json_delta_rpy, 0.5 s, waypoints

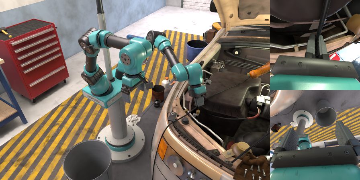R 634 -444 1254, 0 0 -100, 0 -100 0, 94. L 816 -95 1046, 41 -15 -90, 80 -42 43, 6. Camera 1102 -977 1802, -53 61 -60, 78 63 -4

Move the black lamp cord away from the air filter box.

{"left": {"position": {"x": -18.3, "y": -8.1, "z": 33.4}, "rotation": {"roll": 1.5, "pitch": 0.8, "yaw": -1.7}, "grip": 0.03}}
